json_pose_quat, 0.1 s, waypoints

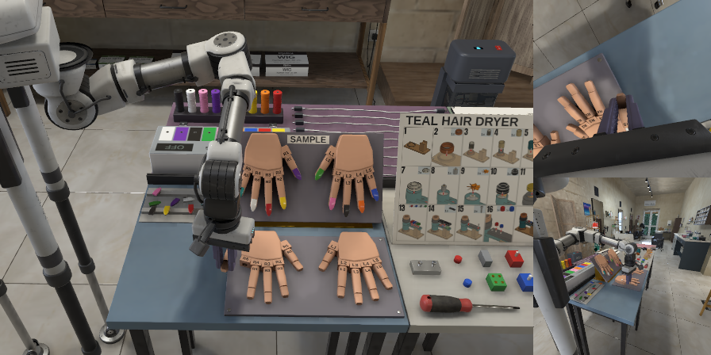R 482 -378 923, 0 1 -100, -86 52 0, 15. Base. Camera 350 -989 1665, 26 73 -64, 95 -32 2
{"arm": {"position": [0.482, -0.378, 0.923], "rotation": [0.005, -0.491, 0.871, 0.005], "gripper": 0.015}, "base": [0.000, 0.000, 0.000]}

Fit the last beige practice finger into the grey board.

{"arm": {"position": [0.486, -0.410, 0.909], "rotation": [0.005, -0.480, 0.877, 0.002], "gripper": 0.000}}
